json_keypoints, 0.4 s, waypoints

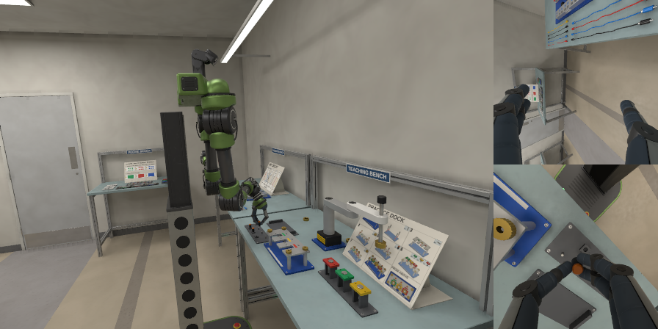R 330 111 934, -5 5 -100, -75 65 7, 6, tips 0 -13 145, 12 10 146, -12 10 146. L 93 632 1133, 3 81 -58, -2 -58 -82, 126, tips 0 75 145, 12 -74 147, -12 -74 147. Base. Camera -92 -1285 1522, 25 96 -16, 96 -26 -6
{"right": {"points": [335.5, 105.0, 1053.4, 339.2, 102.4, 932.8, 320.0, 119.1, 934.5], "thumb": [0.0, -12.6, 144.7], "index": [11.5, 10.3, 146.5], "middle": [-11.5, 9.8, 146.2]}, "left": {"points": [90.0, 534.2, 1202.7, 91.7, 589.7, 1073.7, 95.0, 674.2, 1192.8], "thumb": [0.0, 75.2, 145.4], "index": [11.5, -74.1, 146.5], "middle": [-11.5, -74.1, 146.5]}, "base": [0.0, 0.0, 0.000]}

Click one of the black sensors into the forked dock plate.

{"right": {"points": [412.5, 0.8, 1092.7, 412.8, 0.1, 972.3, 398.2, 13.6, 973.9], "thumb": [0.0, -5.2, 141.3], "index": [11.5, 3.6, 144.0], "middle": [-11.5, 3.8, 144.0]}, "left": {"points": [90.1, 533.6, 1202.9, 91.7, 589.2, 1073.9, 95.1, 673.7, 1193.1]}, "base": [0.0, -0.1, 0.000]}
